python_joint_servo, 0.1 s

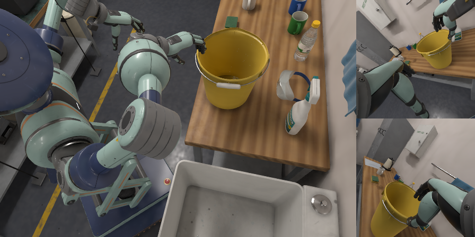R joints 142 25 -116 120 68 -69 100, 533 -46 1190, 38 -1 -92, 92 1 38, 56, tips 15 11 124, 21 82 125, 4 82 125, -13 82 122. L joints 117 50 -73 134 92 -101 84, 389 154 1183, 0 0 -100, -100 0 0, 96, tips 15 12 123, 21 -106 124, 4 -106 125, -13 -107 122. Torso joints 383. Camera 246 -562 1787, 18 47 -87, 85 -51 -10
right.servo_j([2.479, 0.442, -2.024, 2.092, 1.179, -1.203, 1.740])
right.gripper.move(0.056)
right.move_thumb(0.015, 0.011, 0.124)
right.move_index(0.021, 0.082, 0.125)
right.move_middle(0.004, 0.082, 0.125)
right.move_ring(-0.013, 0.082, 0.122)
left.servo_j([2.050, 0.867, -1.272, 2.342, 1.599, -1.770, 1.461])
left.gripper.move(0.096)
left.move_thumb(0.015, 0.012, 0.123)
left.move_index(0.021, -0.106, 0.124)
left.move_middle(0.004, -0.106, 0.125)
left.move_ring(-0.013, -0.107, 0.122)
torso.move(0.383)

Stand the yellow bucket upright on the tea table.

finish()
